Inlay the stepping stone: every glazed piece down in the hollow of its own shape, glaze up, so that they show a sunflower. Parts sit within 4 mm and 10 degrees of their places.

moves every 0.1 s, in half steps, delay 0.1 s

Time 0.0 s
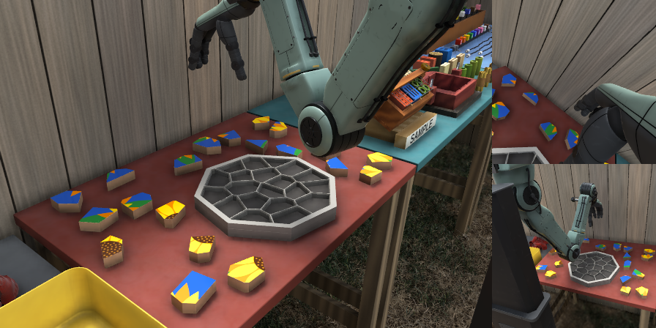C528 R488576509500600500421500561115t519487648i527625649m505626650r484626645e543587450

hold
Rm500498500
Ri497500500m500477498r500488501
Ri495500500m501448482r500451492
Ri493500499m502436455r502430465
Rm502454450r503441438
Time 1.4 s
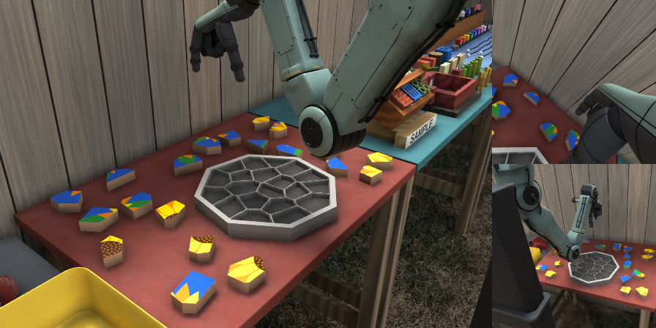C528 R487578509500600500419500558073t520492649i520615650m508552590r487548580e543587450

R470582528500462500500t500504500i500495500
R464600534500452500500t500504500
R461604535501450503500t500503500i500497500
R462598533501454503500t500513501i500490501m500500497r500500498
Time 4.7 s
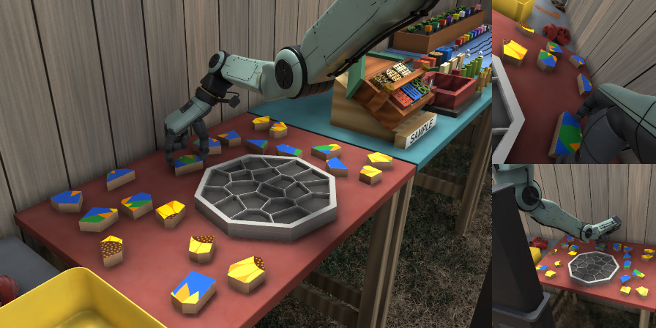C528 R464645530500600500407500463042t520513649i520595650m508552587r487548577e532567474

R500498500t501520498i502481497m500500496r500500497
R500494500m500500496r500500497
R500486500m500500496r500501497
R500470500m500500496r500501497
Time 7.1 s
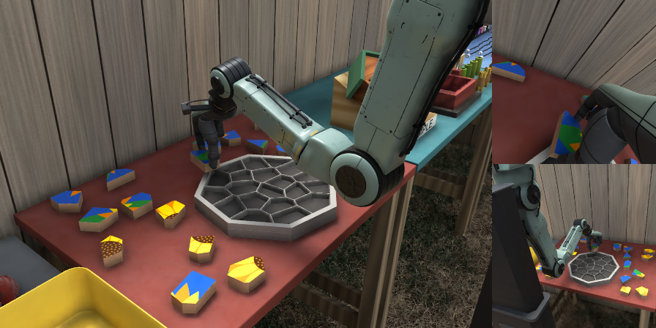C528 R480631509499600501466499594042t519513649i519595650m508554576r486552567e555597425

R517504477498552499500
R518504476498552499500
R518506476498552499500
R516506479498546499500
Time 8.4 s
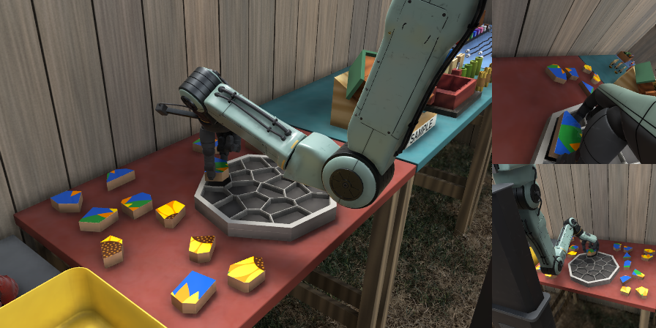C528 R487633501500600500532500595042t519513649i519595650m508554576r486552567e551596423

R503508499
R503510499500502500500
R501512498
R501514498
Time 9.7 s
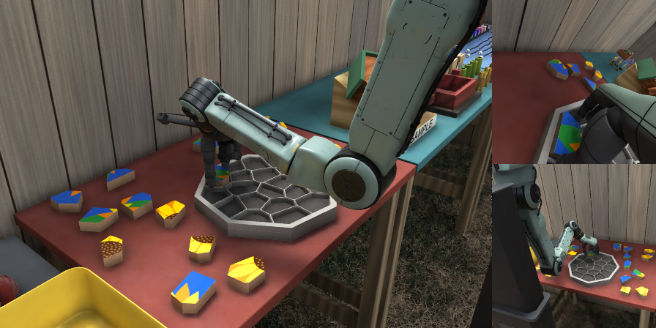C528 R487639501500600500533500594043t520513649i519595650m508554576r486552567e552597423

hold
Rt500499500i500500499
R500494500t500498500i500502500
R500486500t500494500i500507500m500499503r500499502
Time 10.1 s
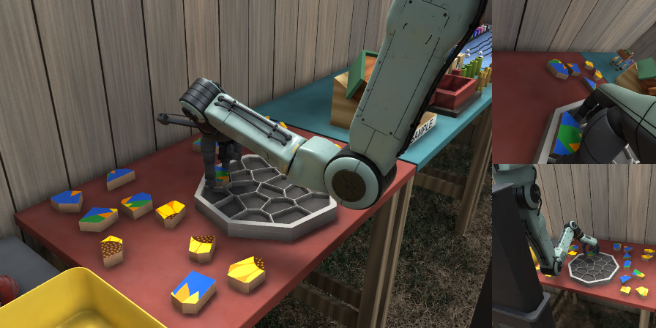C528 R487639501500600500533500594046t520511649i519597650m508554576r486552567e552597423

R494478498502500501500t500494500i500509501m500499507r500497507
R482474495501498503500t500497500i500506500m500500507r500497508
R453478489503494507500m500500507r500498508
R425488483502492511500t500501500m500499506r500499505
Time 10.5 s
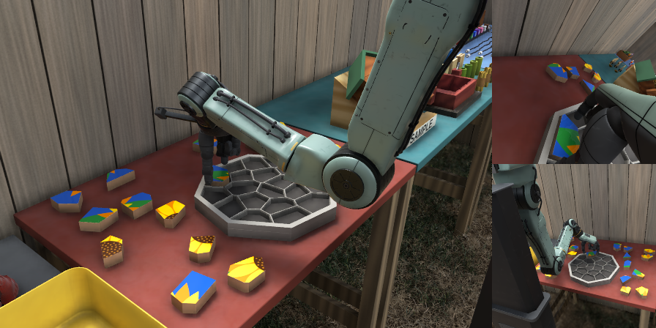C528 R486634500499600501533500594055t520506649i519606650m508553582r487549574e550596423

R404492479503490514500m500499505r500500504
R392492479504488517500r500500502
R389494477505488518500
R387500476504486519500m500500501
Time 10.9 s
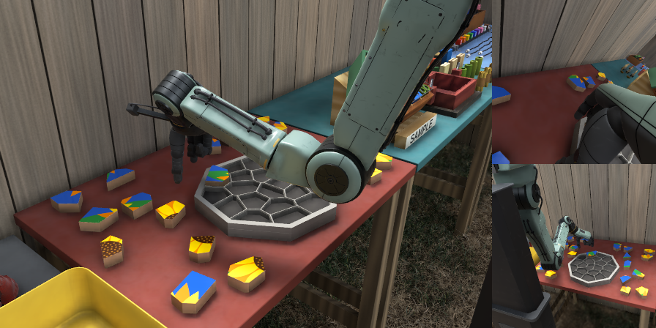C528 R465632496489599503526500597053t519506649i519606650m508552589r487549579e542594425

R387508476503486518500
R389516477503488518500
R386522477502488520500
R388524478502486520500
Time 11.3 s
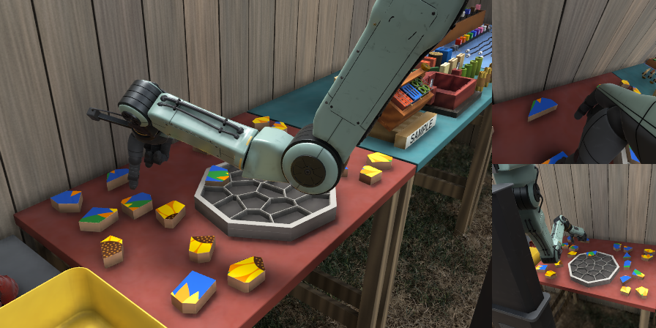C528 R440634491476597504516500599053t519506649i519606650m508552589r487548579e532590426

R389520477502486520500
R391516478502488520500
R401510480503488518500
R416506482502490515500
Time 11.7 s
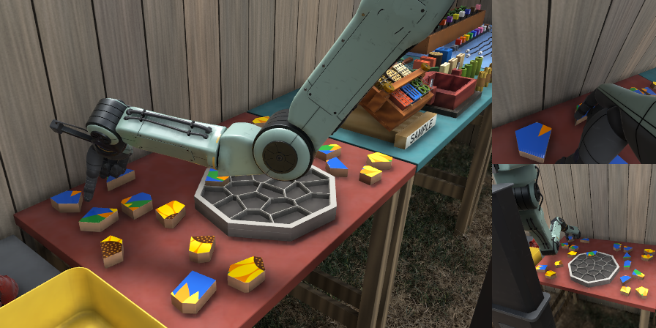C528 R414638486463593502507500600053t519506649i519606650m508552590r487548579e519584427

R447502490500494512500
R474500496
R491500499
hold
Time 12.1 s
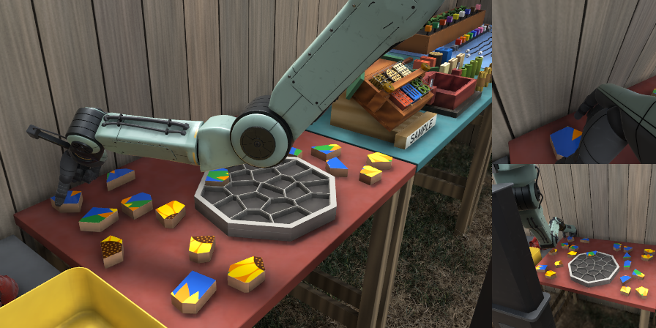C528 R401639483456590501502500600053t519506649i519606650m508552590r487548579e512579428

hold
R502512501499498502500t500503500i500496500
R502522501t500504500i500494500
R502526501t500504500
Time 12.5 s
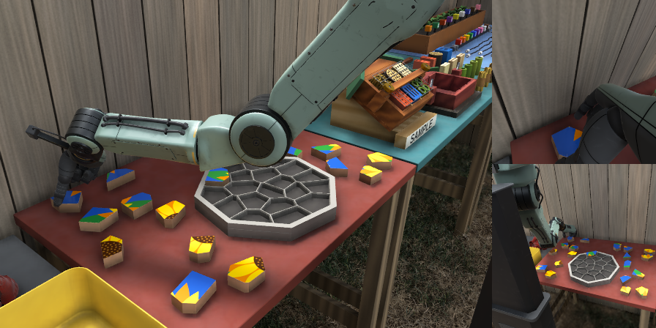C528 R401640483455589500501500600053t520507649i519605650m508552590r487548579e511579428

R502524501502500501500t500504500i500494500
R500514500t500504500i500495500
R500504500t500504500i500495500
Rt500504500i500495500
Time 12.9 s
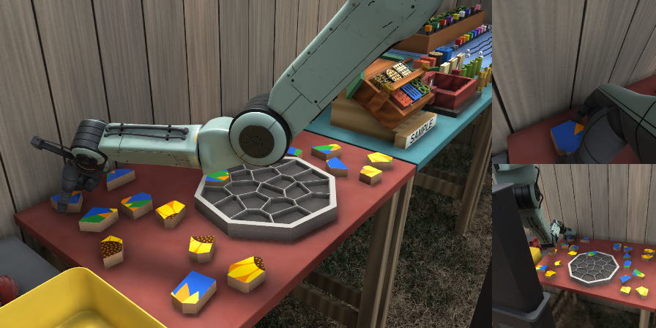C528 R401645483454589500501500600044t520512649i519597650m508552590r487548579e511579428

Rt500504500i500495500
Rt500504500i500495500
Rt500504500i500499500
Rt500504500i500501500
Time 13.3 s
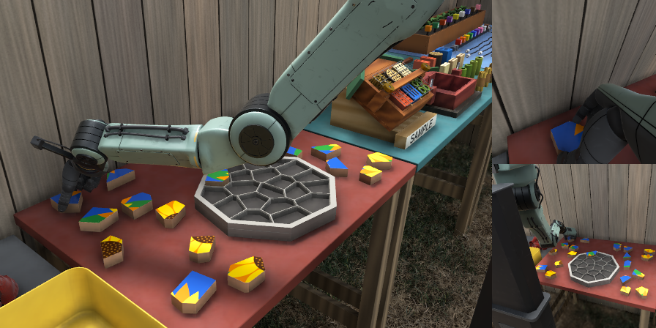C528 R401645484454589500501500600035t519518649i519592650m508552590r487548579e511579428

Rt500502500i500496500
Rt500508499i501488499m500500497r500500498
Rt501515498i502482497m500500496r500500496
Rt501517497i502482496m500500496
Rt502519497i503481496m500500496r500500496
Rm500500496r500500497
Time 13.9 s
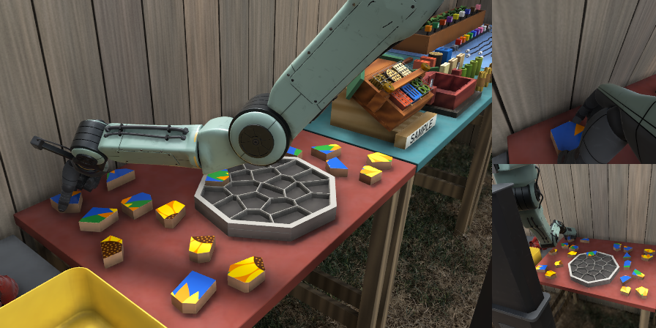C528 R401645484454589500501500600033t519519649i519589650m508552586r487549576e511579428

Rm500500496r500500497
Rt501519497i502482497m500500496r500501497
R500498500
R500492500m500500497r500501497
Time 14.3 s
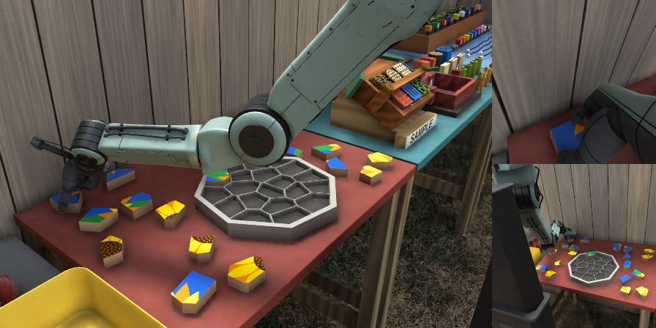C528 R401645484454589500501500600033t520519649i520589650m508553581r487549572e511579428

R500484500m500501497r500501497
R500470500
R503460499
R512462500500504500500m500501499r500502499
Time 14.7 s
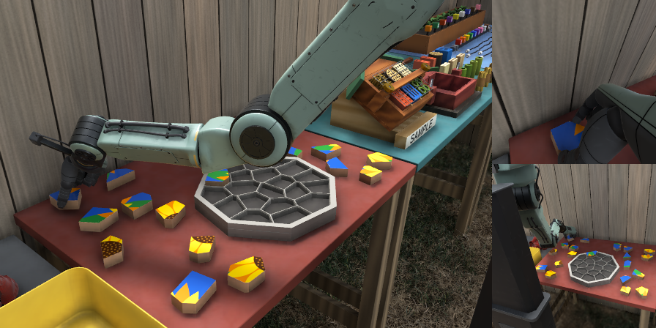C528 R401641484454589500501500600033t519519649i520589650m508553577r487550569e512579428

R526474500500508500500
R553484498500516500500
R580490497500526500500
R598492496500532500500
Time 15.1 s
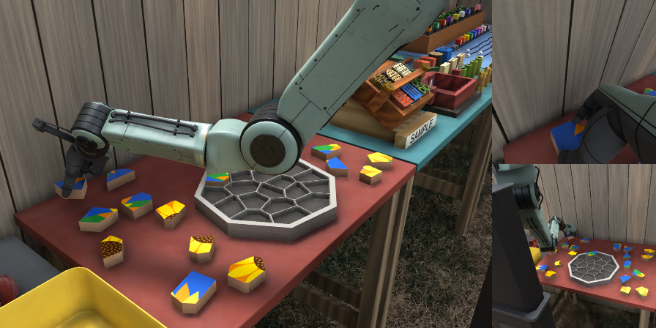C528 R407635484455589504508500600033t519519649i520589650m508554576r487552568e517583426

R606490497500534500500
R613486498500536500500
R613484498500536500500
R613482498498536499500
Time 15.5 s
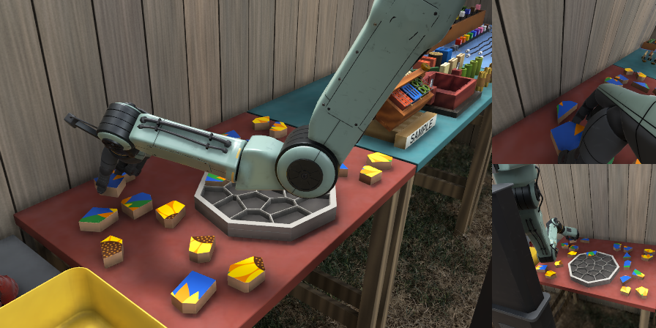C528 R430633483456589515532500595033t519519649i519589650m508554576r487552568e532591421

R611482497499536497500
R611486497501538498500
R613492498501538498500
R613500498499536497500
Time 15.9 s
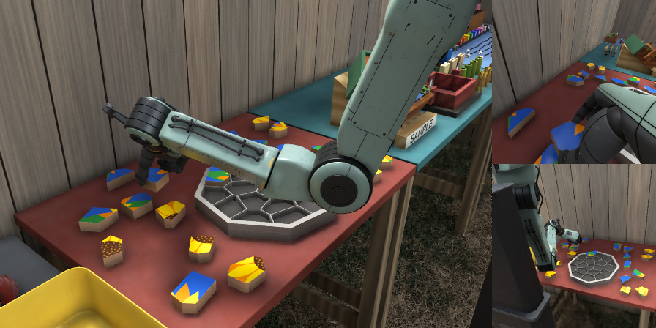C528 R455629483462589526557501582033t519519649i519589650m508554576r487552568e544595417

R608506498499536497500
R595508499501532498500
R580508501501528498500
R552506500498518499500
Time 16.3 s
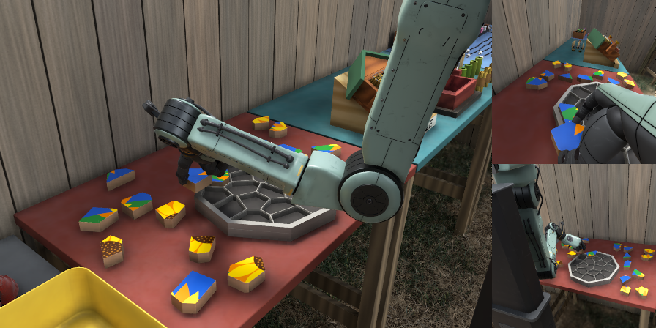C528 R479629482470589535576500565033t519519649i519589650m508554576r487552568e556598415

R526502500498510499500
R509500501
hold
Rt503519497
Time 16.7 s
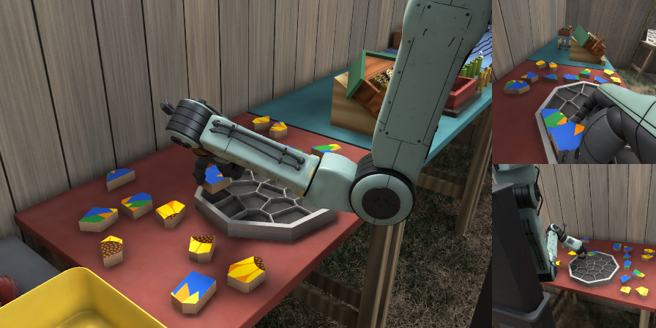C528 R487630482473589537582501558033t519519649i519589650m508554576r487552568e559598414

hold
R500500500
R502506501500502500500
R503514499500504500500
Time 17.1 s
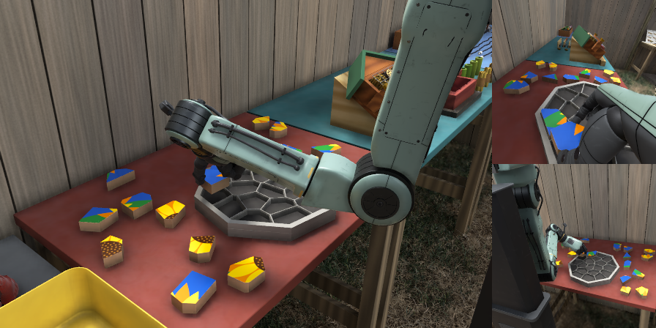C528 R486630482473589537582500558033t520519649i519589650m508554576r487552568e559598414

R500518500
R500520500
R501518498
R501514498
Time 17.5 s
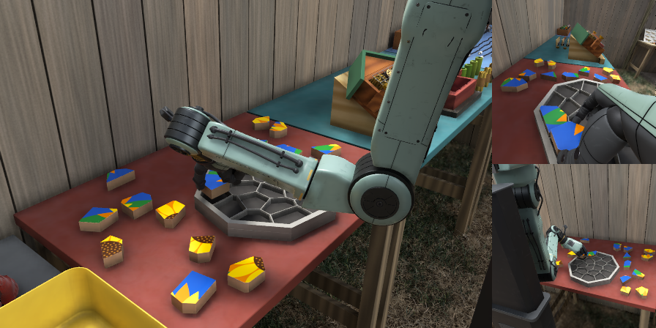C528 R487634482474589537583500556033t520519649i519589650m508554576r487552568e559598414

R500512500
R500512500
R500510500
R500506500
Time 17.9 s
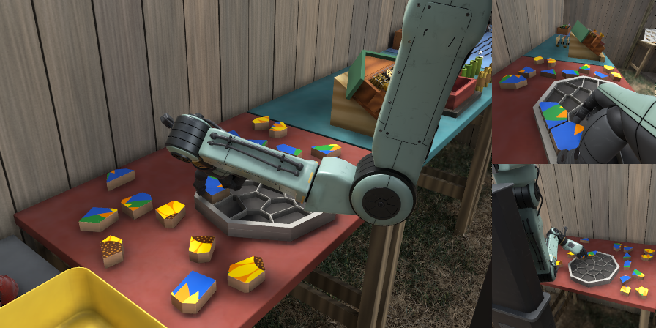C528 R487638482474589537583500556033t520519649i519589650m508554576r487552568e559598414

hold
hold
hold
R502502501t500509499i501490499
Rt500501500i500499500
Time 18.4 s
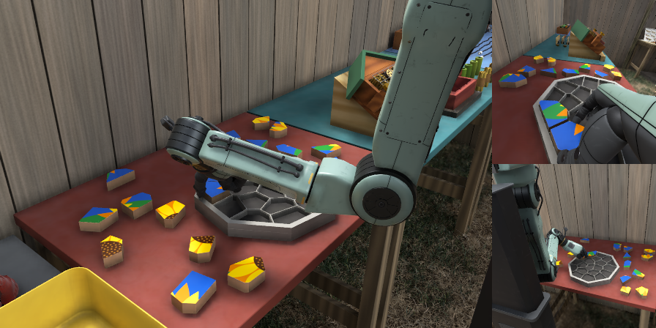C528 R487638482474589537583500556033t520519649i519589650m508554576r487552568e559598414

Rt500499500i500501500
hold
Rt500499500i501500500
R498500499t500499500i500501500
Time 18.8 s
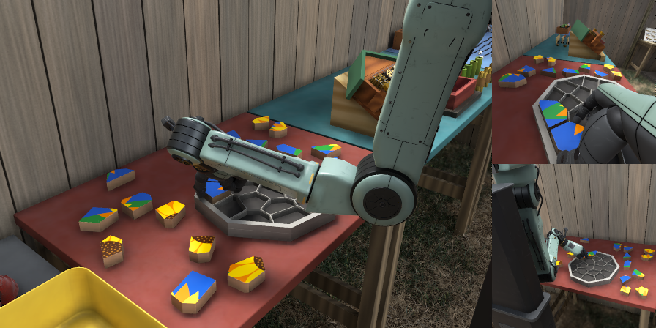C528 R487639483474589537583501556036t520518649i519592650m508554576r487552568e560598414

R498496499t500495500i500505500m500500501r500500501
R498490499501500498500t500491500i500510500m500499506r500498505
R498480499501498498500t499494500i500508500m500500507r500499506
R494474498500492500500t499498500i500504500m500500507r500499506
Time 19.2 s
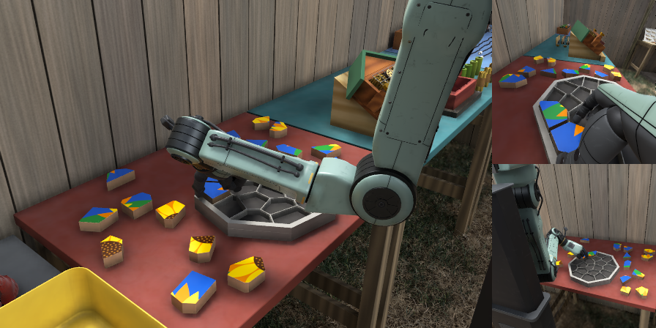C528 R487638482474589538583500556043t520513649i519597650m508554578r487552569e559598414

R482478495497482498500m500500506r500499506
R468486494496470495500m500499505r500498505
R458492492494458494500m500499504r500498504
R450494489493452493500m500499503
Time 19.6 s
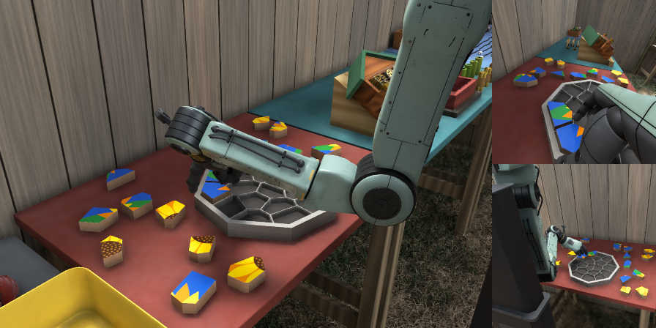C528 R482633481471590532574499567047t519511649i519601650m508553587r487550577e559598414

R447492490494450491500
R445492489495448490500
R445494489495448490500
R445496489496450491500
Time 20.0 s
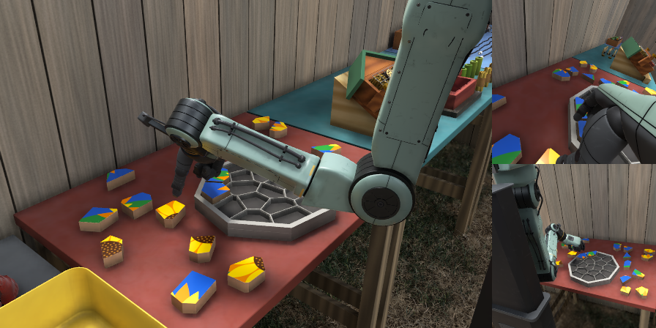C528 R471632478469594516543499590046t519511649i519601650m508552590r487548579e559598414

R445498486496450491500
R445502486498448489500
R444508488499448490500
R444516488501448491500
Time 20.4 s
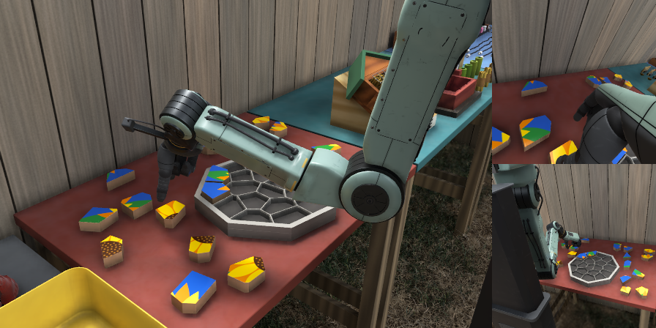C528 R459632475474597502506499600046t519511649i519601650m508552590r487548579e555598416

R445520486501450491500
R443520485504450490500
R443516485504448490500
R443512485504448490500
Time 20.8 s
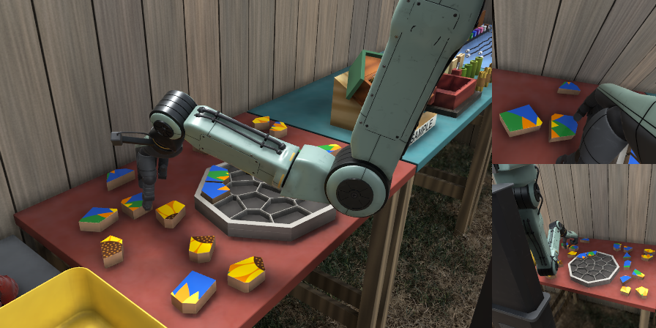C528 R446636472483598495467499594046t519511649i519601650m508552590r487548579e549597418

R443508485505450492500
R444506483507450493500
R444506483507448493500
R446506484507450493500
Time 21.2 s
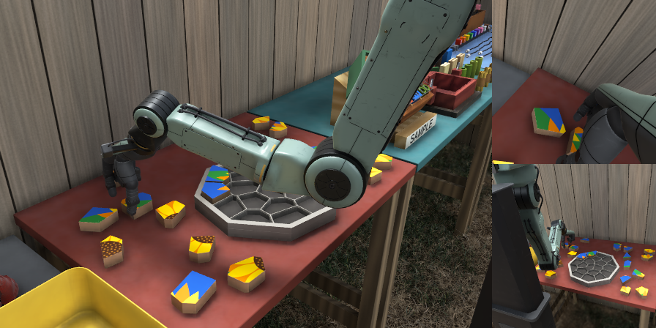C528 R434638468493600495433499574046t519511649i519601650m508552590r487548579e541594421

R452504486508456495500
R460502489507464497500
R474500493503476499500
R487500494500488500500
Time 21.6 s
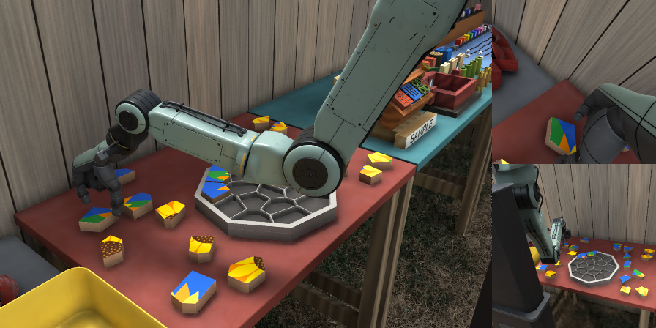C528 R424639466499600500412500548046t519511649i519601650m508552590r487548579e533591425

hold
R500500500
hold
hold
R500512500t500502500i500499500
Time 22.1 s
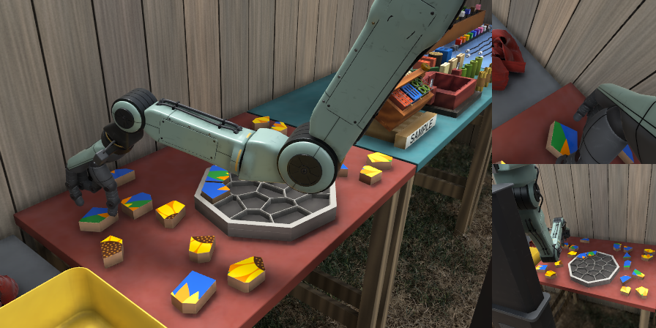C528 R422639465500600500410500543046t519511649i519601650m508552590r487548579e531590425

R502522501500498500500t500505500i500496500
R502526501t500505500
R500524500t500505500i500496500
R500516500t500504500i500495500
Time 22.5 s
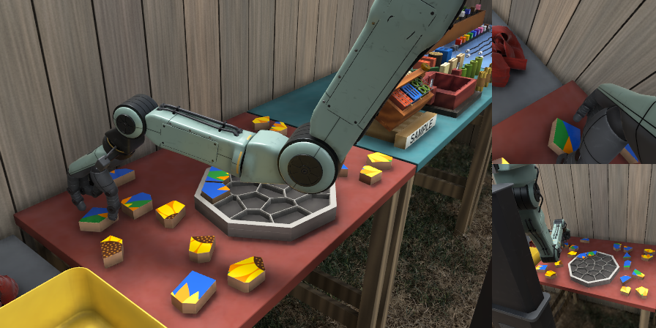C528 R422643465500600500409500542041t519515649i519598650m508552590r487548579e532590425

Rt500504500i500495500
Rt500504500i500495500
Rt500504500i500494500
Rt500504500i500494500
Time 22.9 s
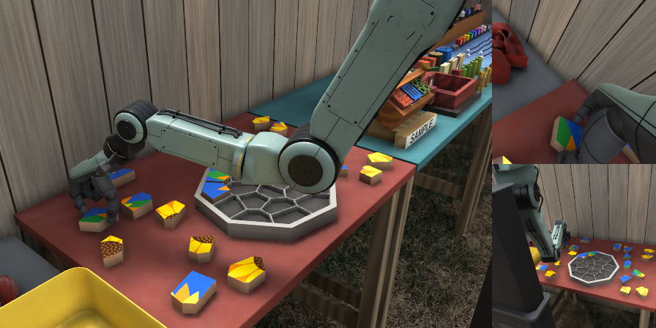C528 R422645465500600500409500542034t519520649i519593650m508552590r487548579e532590425

Rt500499500i500498500
Rt501505499i501493499m500500499r500500499
Rt501513498i501487498m500500496r500500497
Rt501519497i502482496r500500496
Rm500500496
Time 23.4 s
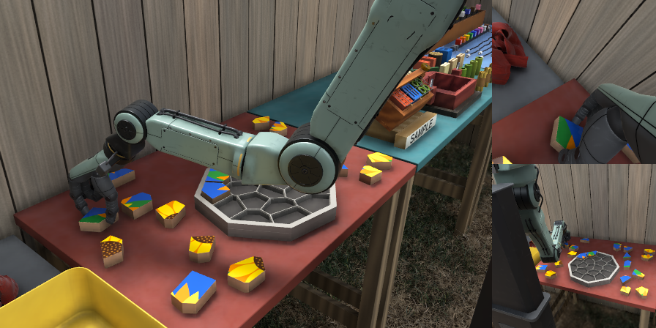C528 R422645465500600500409500542029t519522649i520588650m508552587r487548577e532590425

Rt501520496i502481496m500500496r500500497
Rm500500496r500500497
Rm500500496r500500497
Rt501519497m500500496r500501497
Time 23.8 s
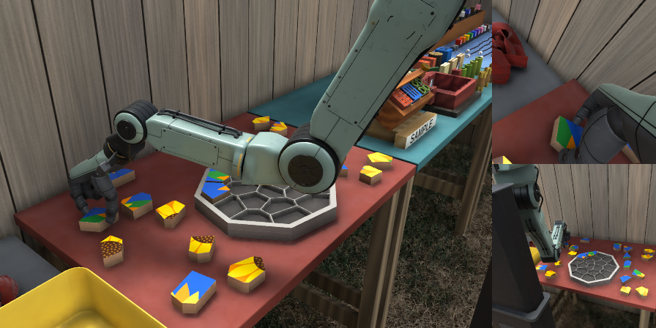C528 R422645465500600500409500542029t519522648i519588650m508552582r487548573e532590425

R500494500
R500486500m500500497r500501497
R500470500
R503458499i503482496m500501498r500501497
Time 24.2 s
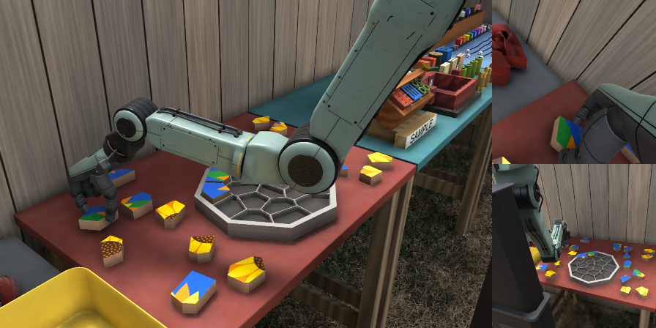C528 R422643465500600500409500542029t519522649i519588650m508553578r487550570e532590425

R512462500501496498500
R525472502501492498500
R552478505500482500500m500501499r500501499
R579478506500472500500
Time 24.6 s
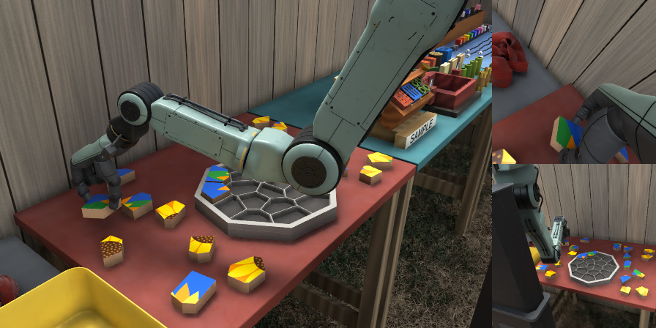C528 R426635465500600500407500538029t519522649i520588650m508554576r487550568e533591425

R600474507500464500500
R609472508500460500500
R612476507498460499500
R612482507499460497500
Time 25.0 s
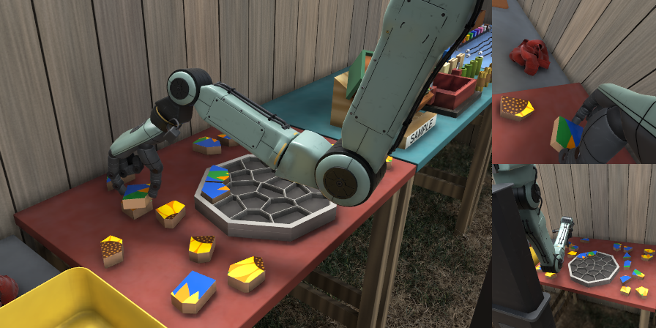C528 R448630467499600501401499511030t519522649i520588650m508554576r487551567e548596424

R613492508499458497500
R613500508499458497500
R613504508499460497500
R612508507498460496500
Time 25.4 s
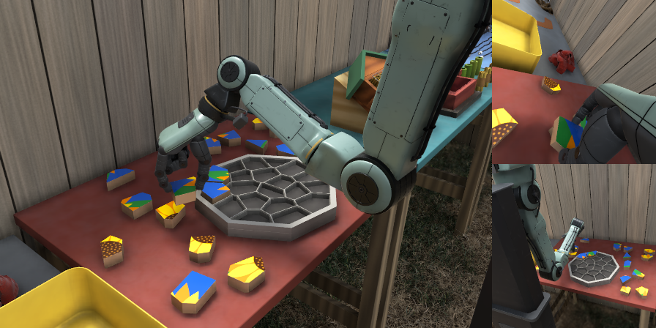C528 R473628468498600501402499480030t519522649i520588650m508554576r487551567e559598421

R598510506498464496500
R579508506499470497500
R552506505499482497500
R527502503499490497500
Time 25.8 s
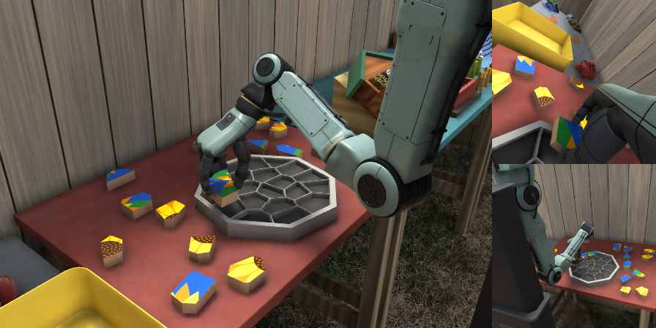C528 R493630469498600501410499457030t519522649i520588650m508554576r487551567e564598418

R512500500
hold
R500500500
hold
